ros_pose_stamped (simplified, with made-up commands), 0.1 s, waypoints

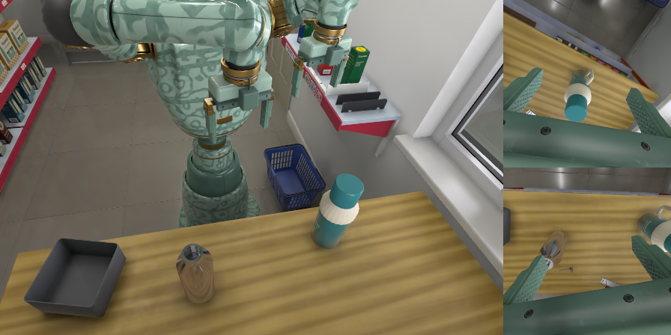R 476 -107 425, 1 0 -100, 0 100 0, 110. L 416 134 436, 0 0 -100, 0 100 0, 110. Base. Camera 900 -320 817, -58 35 -73, 46 89 5
right_pose: {position: {x: 0.4759, y: -0.1070, z: 0.4250}, orientation: {x: 0.000, y: 1.000, z: -0.002, w: 0.003}}
right_gripper: {position: 0.1100}
left_pose: {position: {x: 0.4160, y: 0.1338, z: 0.4355}, orientation: {x: -0.001, y: 1.000, z: -0.001, w: 0.002}}
left_gripper: {position: 0.1100}
base: {forward: 0.0000, left: 0.0000, turn_left: 0.000}

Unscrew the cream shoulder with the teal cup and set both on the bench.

right_pose: {position: {x: 0.4753, y: -0.1066, z: 0.4254}, orientation: {x: 0.000, y: 1.000, z: 0.000, w: -0.001}}
left_pose: {position: {x: 0.4155, y: 0.1349, z: 0.4352}, orientation: {x: -0.001, y: 1.000, z: 0.000, w: 0.000}}
base: {forward: 0.0239, left: 0.0149, turn_left: -0.009}
